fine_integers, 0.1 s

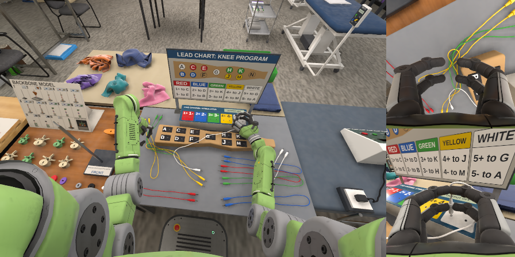R 682 -181 885, 91 42 0, 42 -91 0, 0, tips 19 -7 133, 18 4 132, -18 10 131, -18 -10 131. L 491 310 855, 0 0 -100, 93 -38 0, 19, tips 18 18 130, 18 -17 130, -18 -17 130, -18 17 130. Base. Camera 105 8 1542, 57 6 -82, 11 -99 0
68166,-18090,88520,-19784,-4390,-19844,0,1882,-676,13266,1842,401,13211,-1842,1026,13070,-1842,-963,13077,49074,31023,85456,-26063,-17536,-21,1883,1842,1759,13047,1842,-1723,13018,-1842,-1722,13018,-1842,1729,13045,0,0,0

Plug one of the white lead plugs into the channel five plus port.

68165,-18091,88330,-19787,-4400,-19845,0,1884,601,12294,1842,-1299,11994,-1842,-432,12142,-1842,533,12145,49078,31024,85451,-26061,-17536,-16,1918,1842,1770,13050,1842,-1812,13041,-1842,-1812,13041,-1842,1812,13039,-9,-4,0
